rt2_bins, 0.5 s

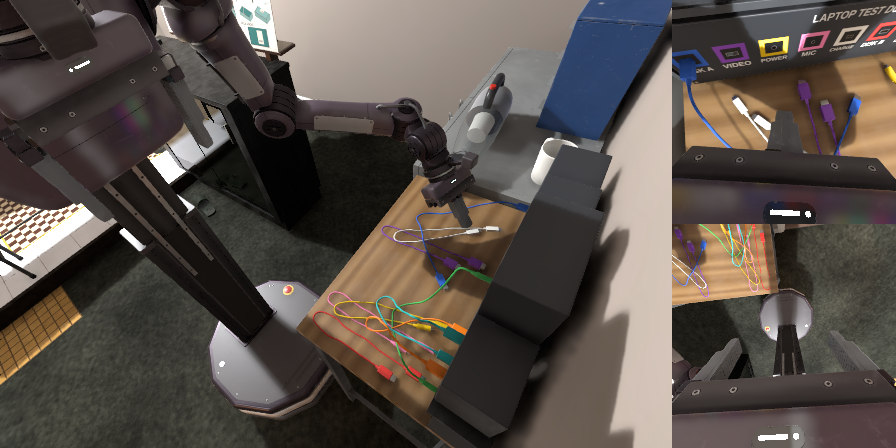R 309 -5 495, 0 0 -100, 0 -100 0, 110. L 501 431 66, 62 -16 -77, -26 -97 0, 0. Base. Camera 627 -61 676, -49 41 -77, 77 61 -16

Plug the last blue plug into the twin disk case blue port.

0 128 128 128 128 128 128 0 99 51 103 127 127 70 192 128 128 128
